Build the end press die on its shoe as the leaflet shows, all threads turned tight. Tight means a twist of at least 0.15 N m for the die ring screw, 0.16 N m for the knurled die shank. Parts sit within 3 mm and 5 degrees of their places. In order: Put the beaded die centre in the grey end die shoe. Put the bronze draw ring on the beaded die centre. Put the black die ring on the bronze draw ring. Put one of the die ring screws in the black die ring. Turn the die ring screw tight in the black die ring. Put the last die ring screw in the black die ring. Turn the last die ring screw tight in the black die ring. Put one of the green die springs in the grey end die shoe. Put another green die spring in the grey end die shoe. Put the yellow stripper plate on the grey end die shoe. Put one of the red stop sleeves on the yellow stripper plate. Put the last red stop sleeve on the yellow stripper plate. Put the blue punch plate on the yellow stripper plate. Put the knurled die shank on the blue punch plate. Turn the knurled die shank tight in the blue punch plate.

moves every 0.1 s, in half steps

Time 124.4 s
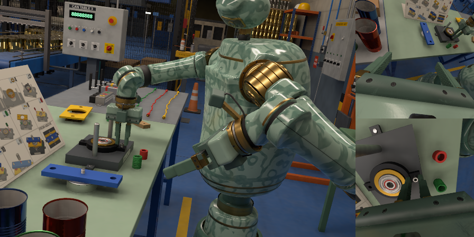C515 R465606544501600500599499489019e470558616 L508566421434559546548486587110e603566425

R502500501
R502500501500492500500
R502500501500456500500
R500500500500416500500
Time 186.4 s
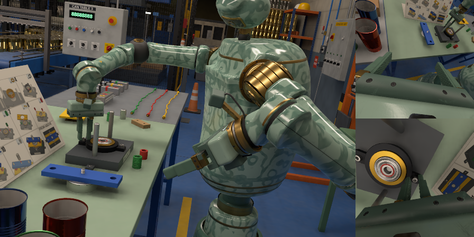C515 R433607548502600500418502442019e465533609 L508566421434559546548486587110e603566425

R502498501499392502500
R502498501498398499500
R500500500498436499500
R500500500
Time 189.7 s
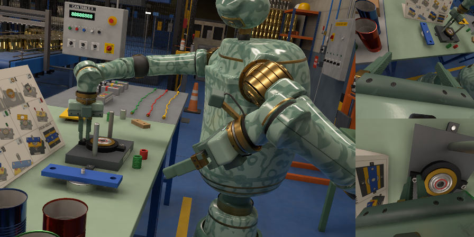C515 R433607548502600501598498519011e467548611 L508566421434559546548486587110e603566425

R501498498502608501500
R501498498502608501500e508530495
R501498498500608500500
R501500498500600500500
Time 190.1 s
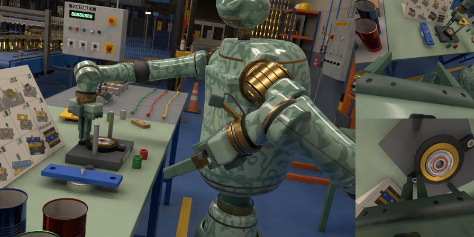C515 R433607548502600501587499451011e468554610 L508566421434559546548486587110e603566425

R501498498500564500500
hold
hold
hold
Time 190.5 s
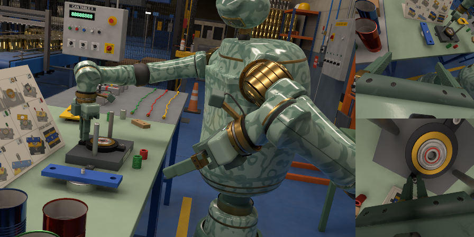C515 R433607548502600501562499422011e469556610 L508566421434559546548486587110e603566425

R500498500500500500508
hold
R500500500
hold
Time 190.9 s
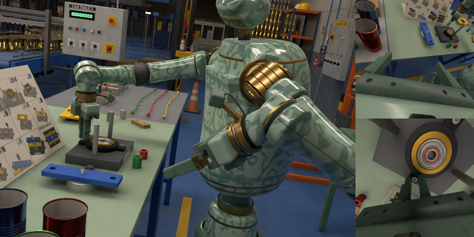C515 R433607547502600501562499422019e469556610 L508566421434559546548486587110e603566425

R502500501500476500500
R502498501497434501500
R502498501498404499500
R500500500498396499500
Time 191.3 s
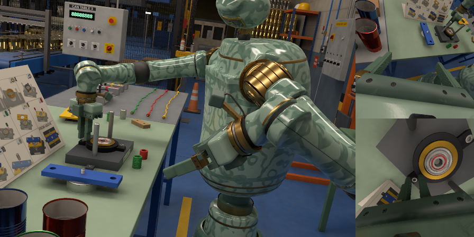C515 R433607548502600500584499445019e468553611 L508566421434559546548486587110e603566425

R500500500498394499500
R500498500497394501500
R502498501497396501500
R502498501500396500500
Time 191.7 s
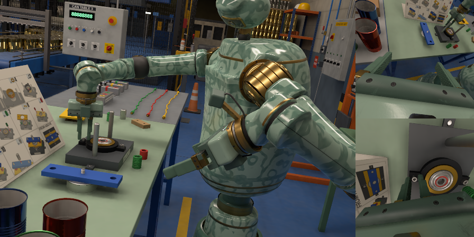C515 R433607548502600500595498530019e467548611 L508566421434559546548486587110e603566425

R502500501500394500500
R500500500498394499500
R499498502498394499500
R499498502498394499500
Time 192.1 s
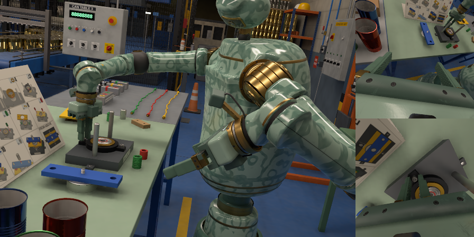C515 R433607548502600501546498589019e466543611 L508566421434559546548486587110e603566425

R500498500497396501500
R503500499497396501500
R502498501498394499500
R500498500498394499500
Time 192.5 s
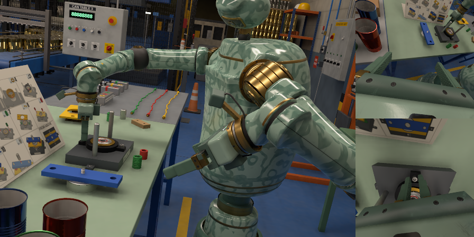C515 R433607548502600500470500595019e466539611 L508566421434559546548486587110e603566425

R500498500498396499500
R500500500497396501500
R500500500497394501500
R502500501498394499500
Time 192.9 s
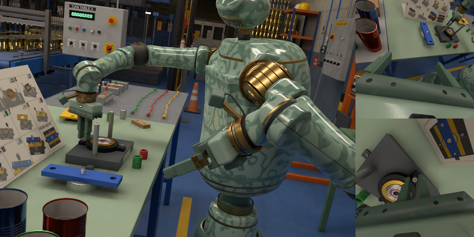C515 R433607548502600500411501546019e466536610 L508566421434559546548486587110e603566425

R502498501500394500500
R500498500497394501500
R500500500498396499500
R499498502498396499500
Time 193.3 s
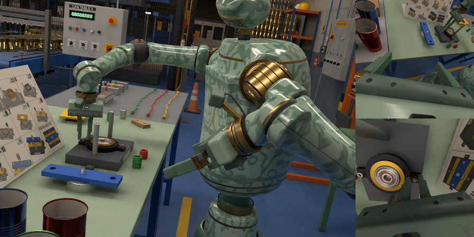C515 R433607548502600500405502470019e465533609 L508566421434559546548486587110e603566425

R502498501500418500500
R502498501500460500500
R500500500500490500500
hold
